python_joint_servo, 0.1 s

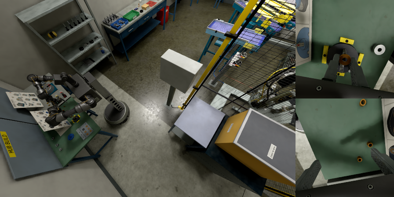R joints 115 37 -125 126 -64 6 80, 435 -270 976, 0 0 -100, 100 6 0, 110. L joints 102 -7 -110 97 -67 9 107, 445 -34 939, 0 0 -100, -100 -7 0, 24. Torso joints 756. Base. Camera -126 1110 2245, -25 -35 -90, -69 72 -9
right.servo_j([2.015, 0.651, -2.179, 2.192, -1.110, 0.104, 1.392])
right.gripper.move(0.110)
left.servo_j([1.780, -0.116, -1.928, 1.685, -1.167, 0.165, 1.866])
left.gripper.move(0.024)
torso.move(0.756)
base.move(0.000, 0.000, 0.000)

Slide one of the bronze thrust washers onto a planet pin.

right.servo_j([2.015, 0.652, -2.179, 2.193, -1.111, 0.104, 1.393])
left.servo_j([1.737, -0.123, -1.954, 1.668, -1.152, 0.124, 1.856])
left.gripper.move(0.013)
